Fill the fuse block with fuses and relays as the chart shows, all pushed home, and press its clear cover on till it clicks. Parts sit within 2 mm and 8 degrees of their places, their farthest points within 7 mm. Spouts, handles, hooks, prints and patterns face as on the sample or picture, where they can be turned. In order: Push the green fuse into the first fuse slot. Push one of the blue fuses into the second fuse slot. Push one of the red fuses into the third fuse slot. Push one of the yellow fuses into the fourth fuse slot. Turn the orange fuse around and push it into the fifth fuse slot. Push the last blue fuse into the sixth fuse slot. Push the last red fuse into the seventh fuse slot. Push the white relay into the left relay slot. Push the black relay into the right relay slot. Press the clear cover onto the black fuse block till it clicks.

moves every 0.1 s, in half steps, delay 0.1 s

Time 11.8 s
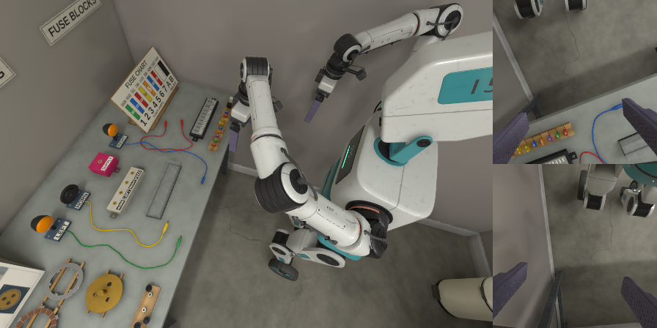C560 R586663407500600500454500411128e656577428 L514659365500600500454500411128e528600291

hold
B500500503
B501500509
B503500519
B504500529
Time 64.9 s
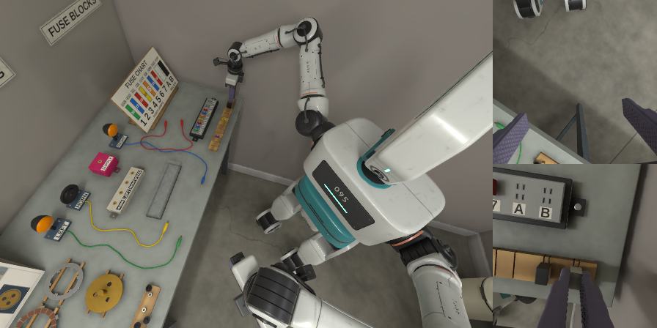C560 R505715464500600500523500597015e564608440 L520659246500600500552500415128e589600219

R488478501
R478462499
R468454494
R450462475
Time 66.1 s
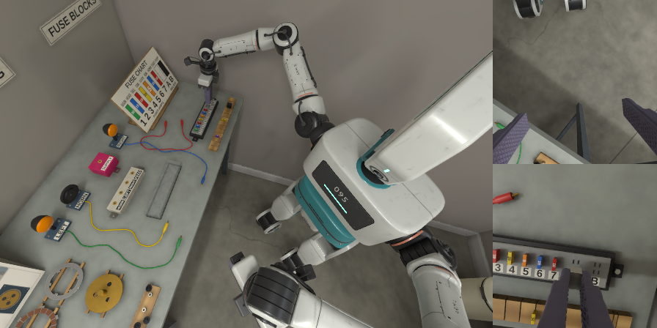C560 R477708449501600500524500597015e546613438 L519659246500600500552500415128e589600219

R496506500
R499502502
hold
R500500500
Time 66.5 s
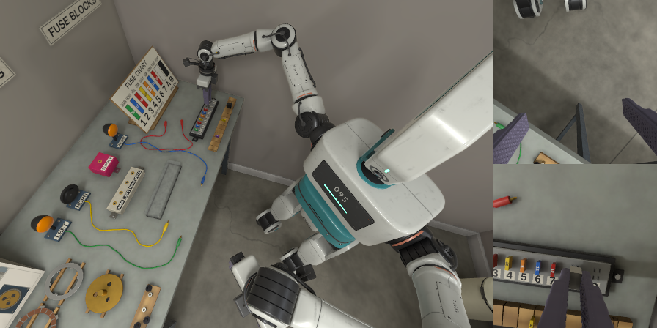C560 R476709450500600500523500597015e545614438 L520659246500600500552500415128e589600219

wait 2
R500502500
R500508500
R502512501
R502514501
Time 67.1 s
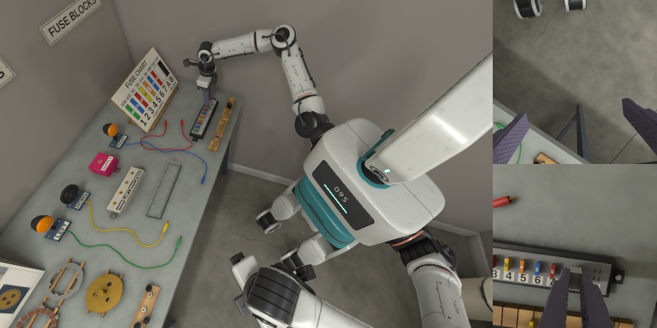C560 R476710449500600500523500597015e545615438 L520659246500600500552500415128e589601219

R500524500
R502538501
R502544501
R502550501
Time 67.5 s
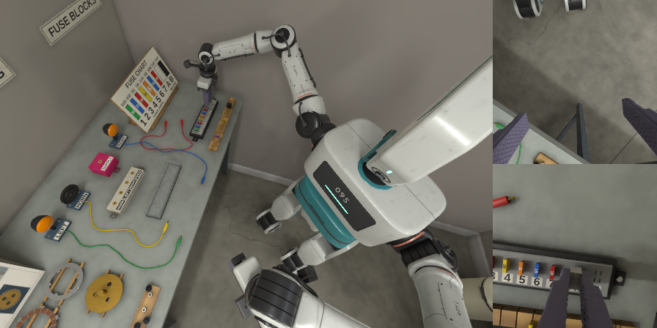C560 R476711449499600500524500597015e544615438 L520659246500600500552500415128e589600219

R502552501
R502546501
R502526501
R502508501
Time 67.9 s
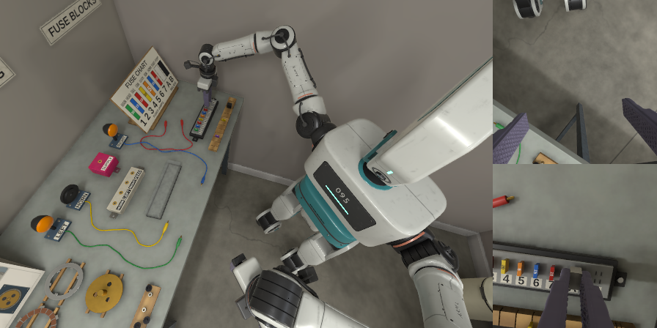C560 R476712449499600500524500597015e544616438 L520659246500600500552500415128e589601219

R502504501
hold
hold
hold
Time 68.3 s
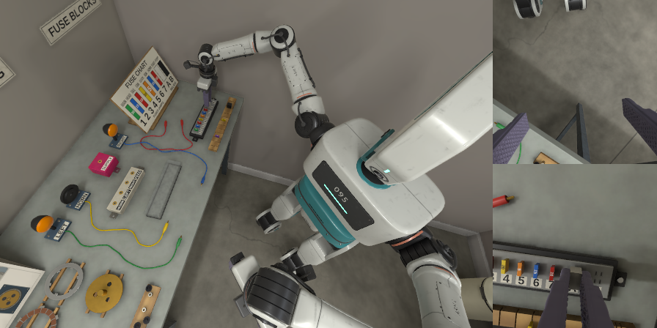C560 R476712449500600500524500597015e544615438 L520659246500600500552500415128e589601220

R502504501501500498510
hold
hold
hold
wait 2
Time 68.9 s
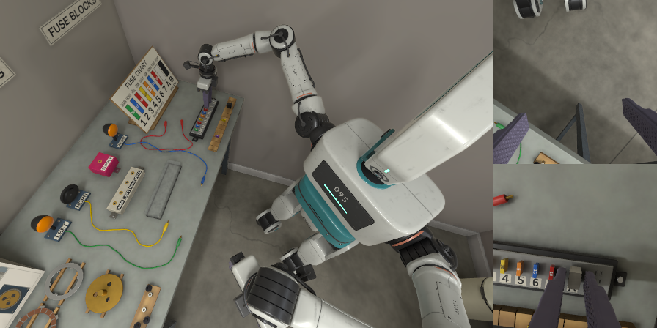C560 R476713450500600500524500597025e544615438 L520659246500600500552500415128e589600219

hold
hold
R508490497
R519482497
R542476504
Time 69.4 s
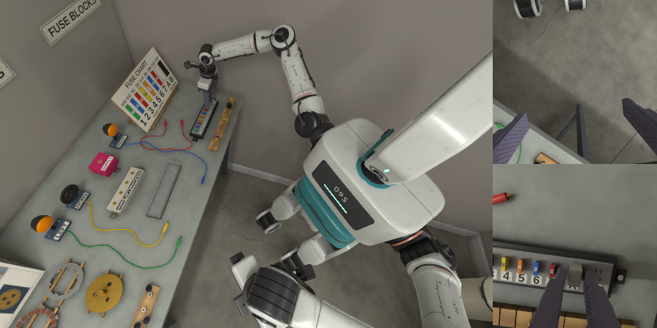C560 R477711449500600500523500597025e545615438 L519659246500600500552500415128e589600219

R564478509
R581492519
R588510524e566474503
R576524516
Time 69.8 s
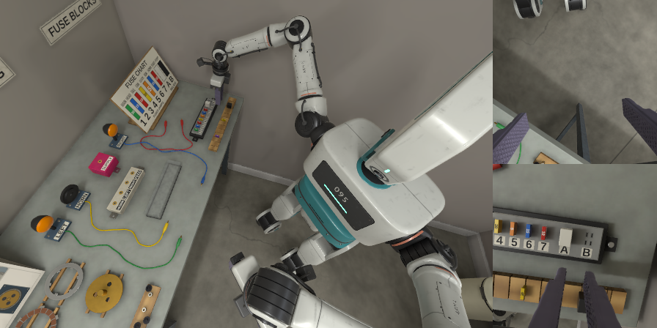C560 R492708452500600501524499597025e555606438 L520659246500600500552500415128e589600219

R554532507
R530528500
R516518498
R507508499
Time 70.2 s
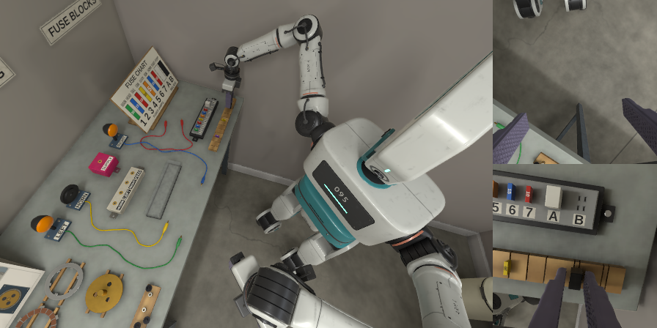C560 R502714453500600500524500597025e563605438 L520659246500600500552500415128e589600219

hold
hold
R500500500500500500476
hold
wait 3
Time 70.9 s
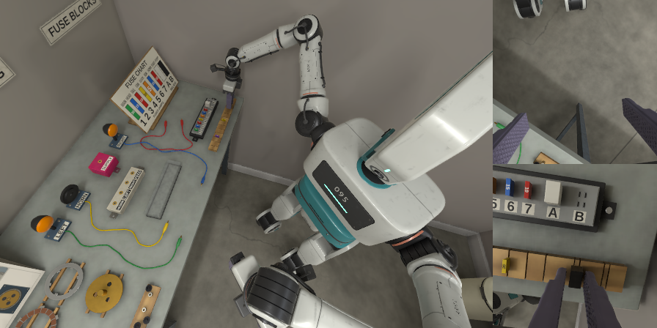C560 R503715453500600500524500597025e563605438 L520659246500600500552500415128e589600219

hold
hold
hold
R496490500
R488478501
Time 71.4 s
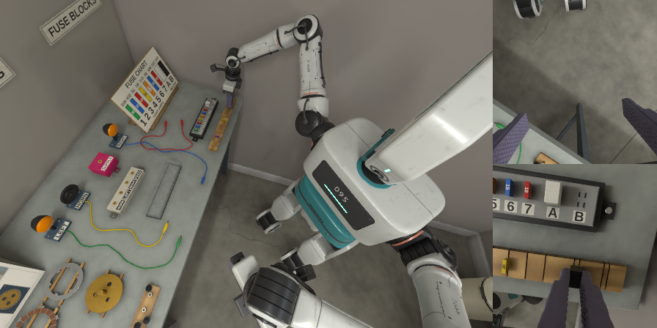C560 R503715453500600500524500597015e563605438 L520659246500600500552500415128e589600219

R477460503
R464450506
R445460510
R426480513
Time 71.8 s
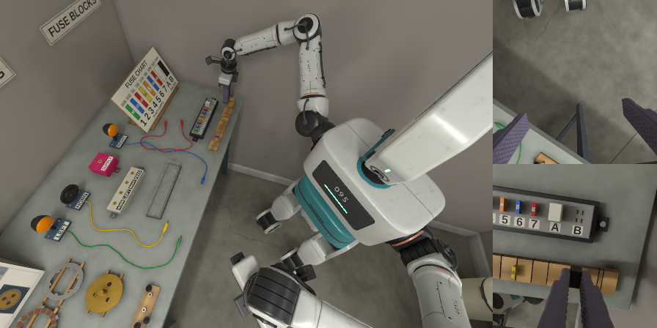C560 R497706454500600500524500597015e562604438 L520659246500600500552500415128e589600219

R420502512
R427516511
R450520508
R473518507
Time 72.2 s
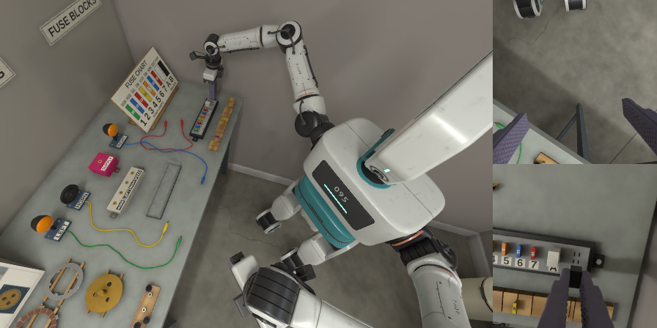C560 R481707457501600500524500597015e549611438 L519659246500600500552500415128e589600219

R488512503
R496506500
hold
hold
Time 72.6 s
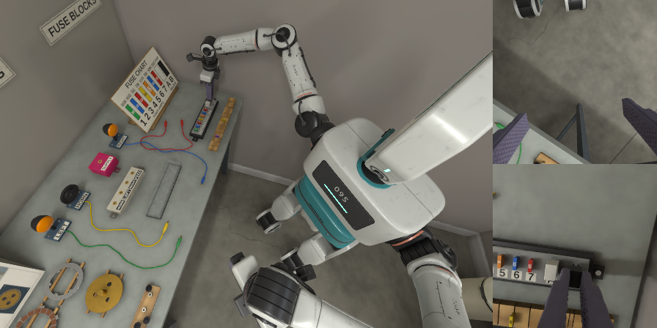C560 R478709458500600500524500597015e546615439 L520659246500600500552500415128e589600219

hold
R500504500
R499508502
R499510502
R502514501
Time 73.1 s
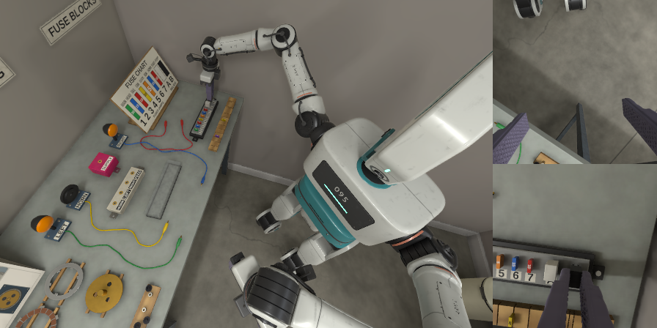C560 R478710458500600500524500597015e546615439 L520659246500600500552500415128e589600219

R502524501
R502536501
R502546501
R502550501
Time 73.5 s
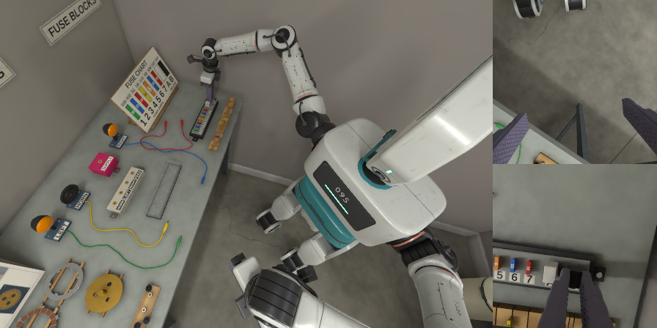C560 R478711458499600500524500597015e545616439 L520659246500600500552500415128e589600219

R502550501
R502544501
R502522501
R502506501
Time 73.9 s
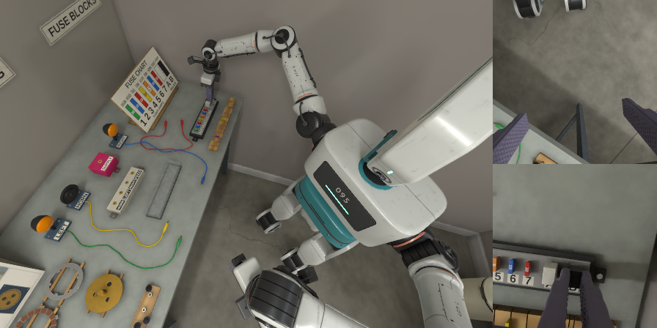C560 R478712458499600500524500597015e545616439 L520659245500600500552501415128e589600219

R502502501
hold
hold
hold
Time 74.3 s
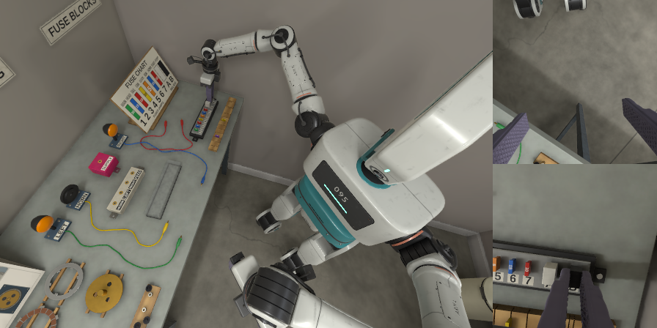C560 R478712458500600500523500597015e545616439 L520659246500600500552500415128e589600219

R502502501500500500510
hold
hold
R502502501501500498500
hold
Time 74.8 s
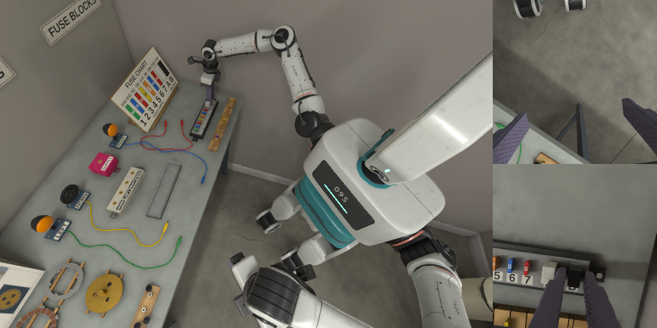C560 R479713458500600500523500597025e545616439 L520659246500600500552500415128e589600219

hold
R498490499
R497480497
R498476495
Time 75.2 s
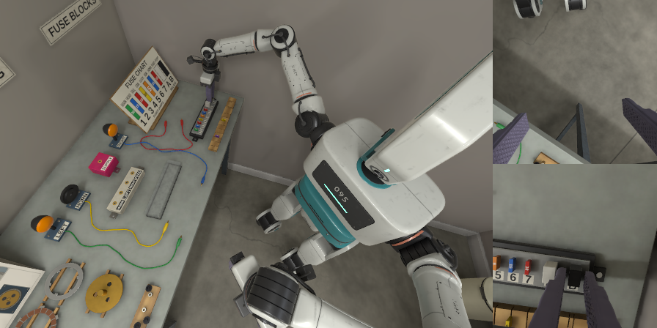C560 R478711458500600500523500597025e545616439 L520659246500600500552500415128e589600219

R500478496
hold
R500496500
hold
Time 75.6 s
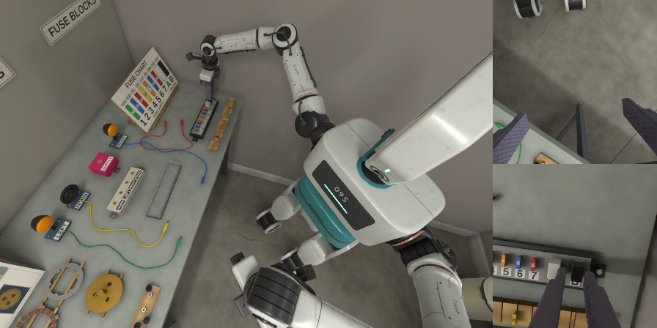C560 R478707457500600500523500597025e546614438 L520659246500600500552500415128e589600219

hold
R497496488500500500540
R493490473500502500540e502500501
R485486450500508500540
R479484425500514500540
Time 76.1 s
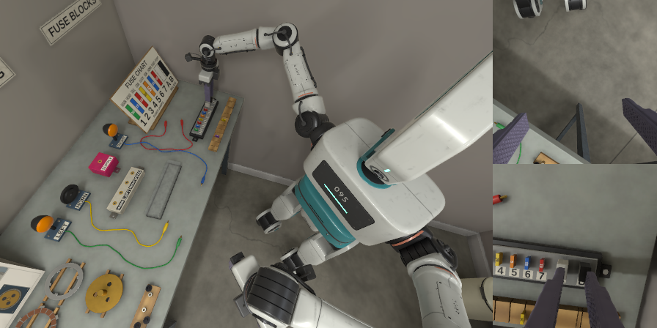C560 R477706453500600500525500597040e546613438 L520659246500600500552500415128e589600219

R477488409500524500525
R474494401500532500500
R472498400500538500500
R473498398497540501500
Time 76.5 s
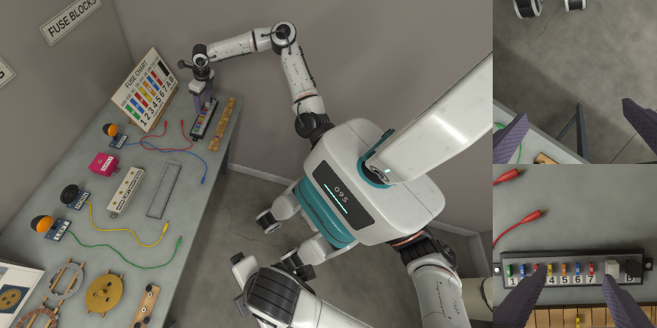C560 R471704432500600501544499590076e543611436 L520659246500600500552500415128e589600219

R473498398497542501500
R472500400498544499500
R473502398498546499500
R471500399499546502500
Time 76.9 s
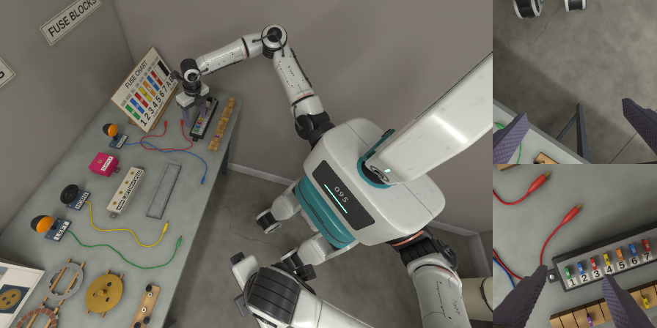C560 R465704410501600501570499571076e534613433 L520659246500600500552500415128e589600219

R471498399499546502500
R471498399497548501500
R471498399497548501500
R470498397499546502500
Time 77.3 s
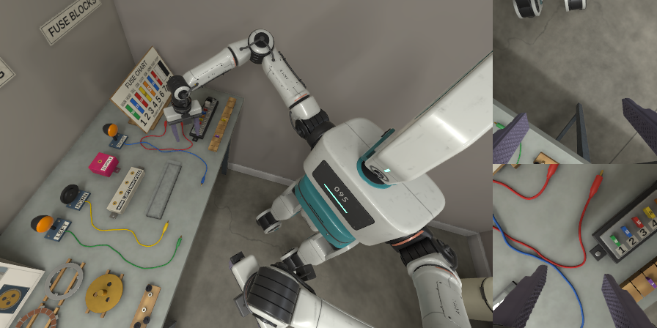C560 R459704388501600501591499542076e523614424 L520659246500600500552500415128e589600219

R470498395499544502500
R470498397497542501500
R469498398497542501500
R471498399499540502500
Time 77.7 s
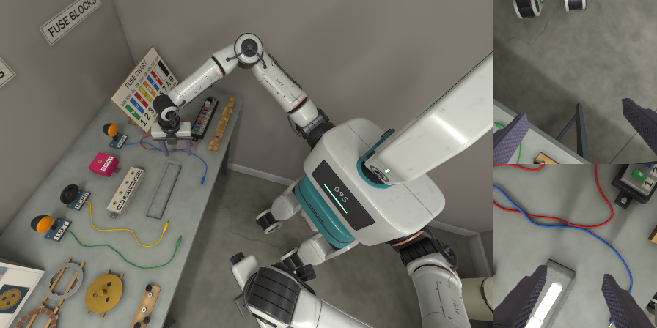C560 R453704366501600501599499510076e511607406 L520659246500600500552500415128e589600219

R471500397499536502500
R473502398497530501500e471516423
R474508407497520501500e473526433
R476512421499510502500e478526437
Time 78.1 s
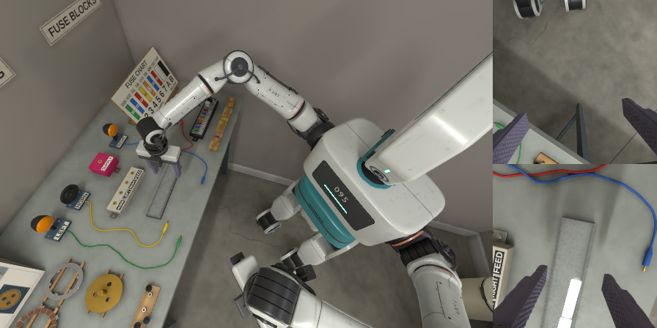C560 R447704343501600500599499485076e504608386 L520659246500600500552500415128e589600219

R484510442
R491506467
R496502485
hold
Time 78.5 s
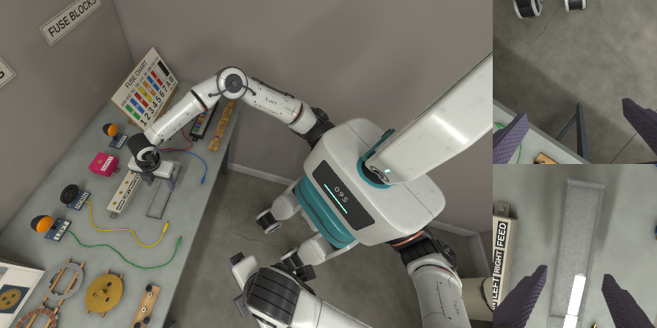C560 R443706333500600501598500482076e500612375 L520659246500600500552500415128e589600219

hold
hold
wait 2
R500510511
R497522521
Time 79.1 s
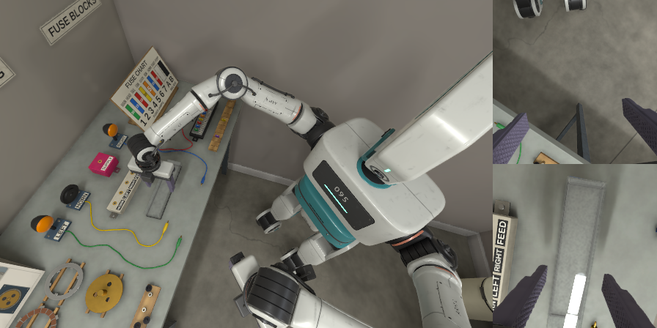C560 R444706332500600500598500482076e500612374 L520659246500600500552500415128e589600219

R497540521
R497552512
R499544506
R499528502
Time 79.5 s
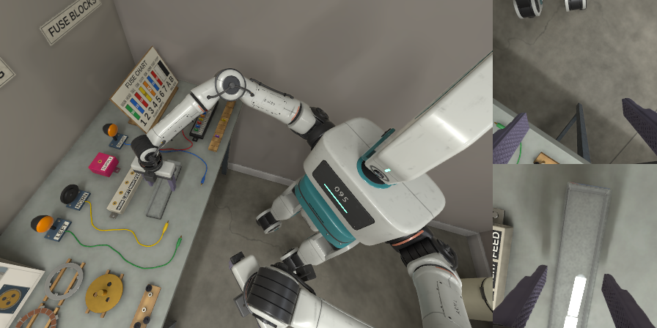C560 R443714336500600500598500482076e499615376 L520659246500600500552500415128e589600219

hold
R500504500
R500500500
hold
R500500500500500500460
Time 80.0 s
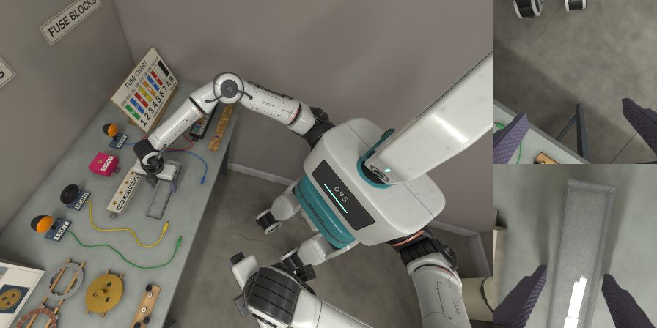C560 R443718336500600500598500482076e498617375 L520659246500600500552500415128e589600219

R500500500500500500460
R500500500500500500460
R500500500500500500460
R500500500500500500490
R500500500500500500490
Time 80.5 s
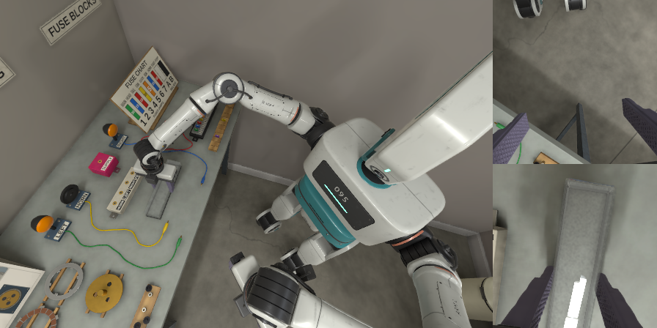C560 R443718336500600500598500482056e498617375 L520659246500600500552500415128e589600219

R500500500500500500490
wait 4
R500486500
R500468500
R501442503
R504426511e515468524
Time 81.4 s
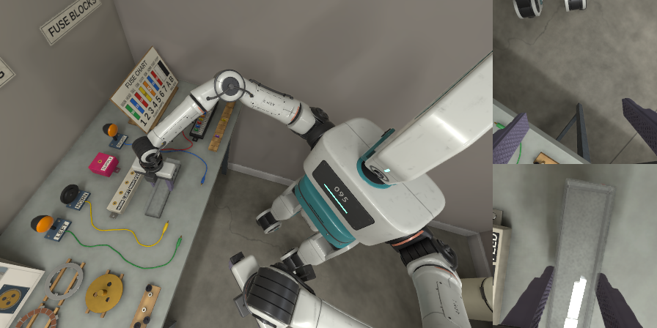C560 R443713336500600500598500482056e499615376 L520659246500600500552500415128e589600219

R509428533
R518444558500502500500
R525466581
R529484596501502498500
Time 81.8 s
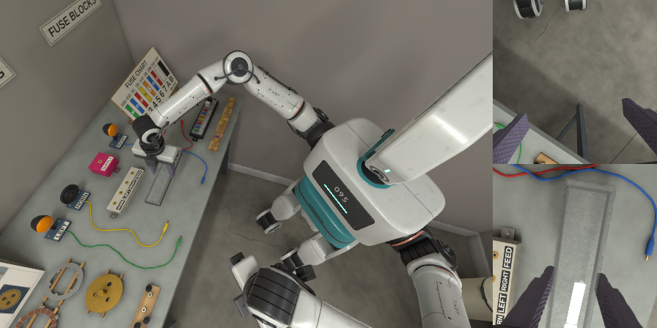C560 R446699346499600500598501482056e503607385 L520659246500600500552500415128e589600219

R530496603
R532500604501502498500
R533500602
R533500602501502498500e547522587
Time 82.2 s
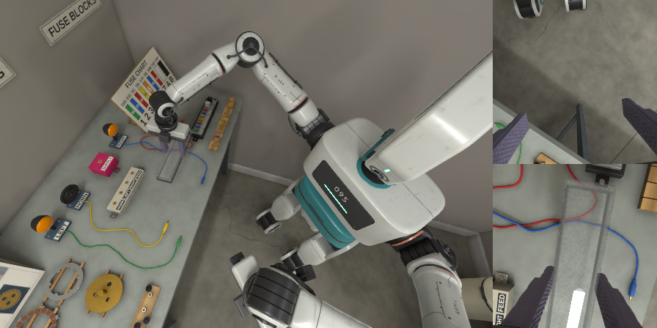C560 R453698368500600499598500480056e512605404 L520659246500600500552500415128e589600219

R532500604
R531500606503504499500
R531498606
R532500604
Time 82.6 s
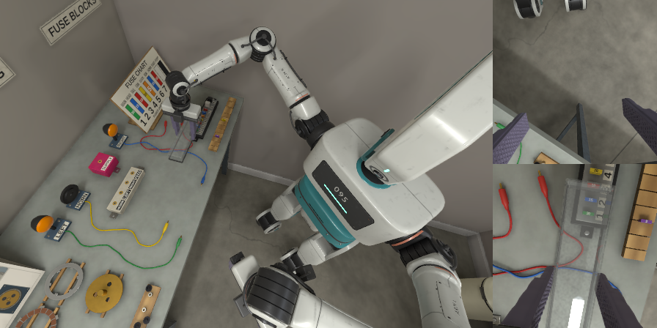C560 R460698391500600499598500478056e523612423 L520659246500600500552500415128e589601219

R532500604503502499500
R533500607
R532498609503502499500
R531498606
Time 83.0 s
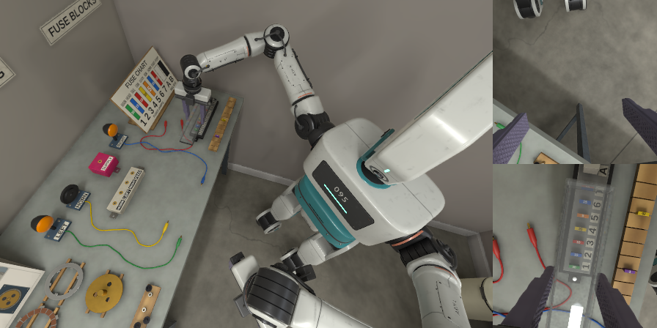C560 R468698413500600499597500478056e536613433 L520659246500600500552500415128e589601219

R527504596
R523512580502502501500
R516530553
R506544525
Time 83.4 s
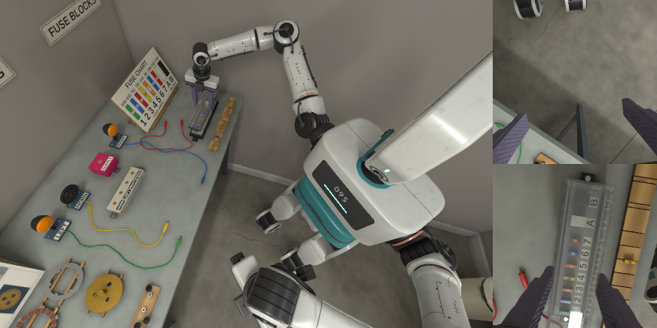C560 R473700433500600500597500477056e545610436 L520659246500600500552500415128e589601219

R501544507
R501534503
R500520500
R500510500
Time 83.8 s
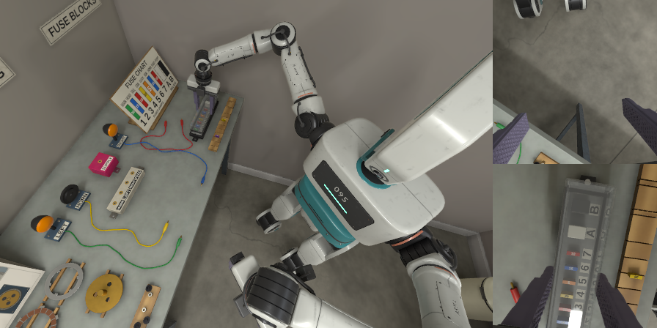C560 R474709434500600500597500477056e543612437 L520659246500600500552500415128e589601219

hold
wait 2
R501502498
R501508498
R500512500
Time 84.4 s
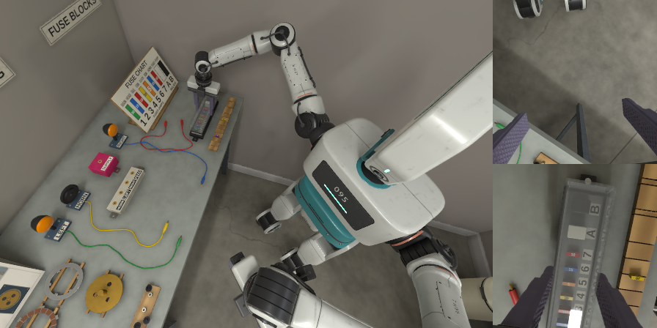C560 R474710434500600500597500477056e543613437 L520659246500600500552500415128e589601219

R500514500
R500520500
R500528500
R502532501
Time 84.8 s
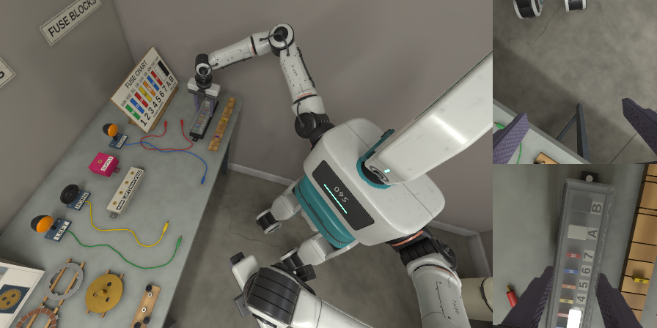C560 R474713434499600500597501477056e542614437 L520659246500600500552500415128e589600219

R502544501
R502546501
R502540501
R502524501
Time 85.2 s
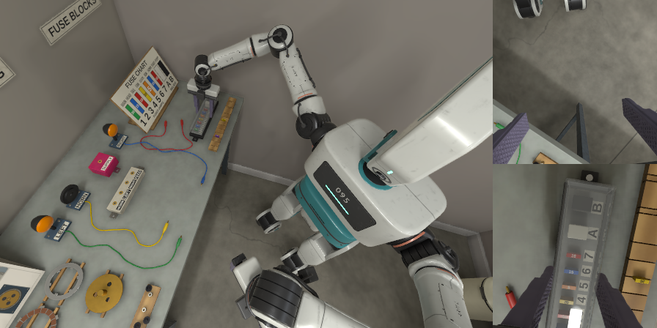C560 R474713434500600500597500477056e541615437 L520659245500600500552501415128e589600219

R502508501
R502506501
R502504501
hold
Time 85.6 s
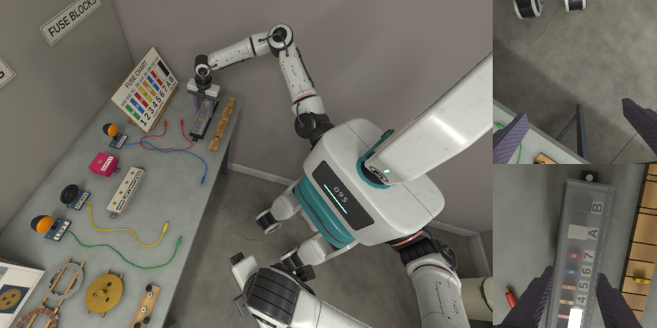C560 R474713434500600500597500477056e542614437 L520659246500600500552500415128e589601219

hold
R500500500
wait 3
R500500500500500500516
hold
hold
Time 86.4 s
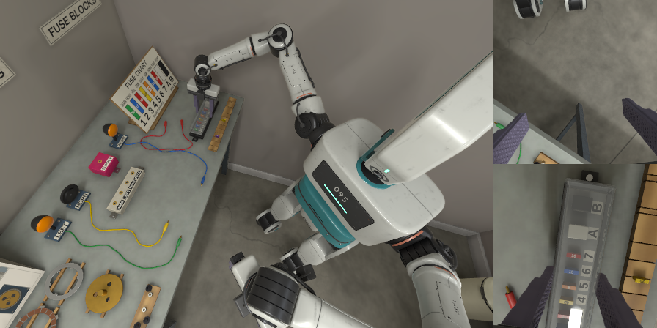C560 R474713434500600500597500477056e542614437 L520659246500600500552500415128e589600219

hold
hold
hold
R502490501
R504474502
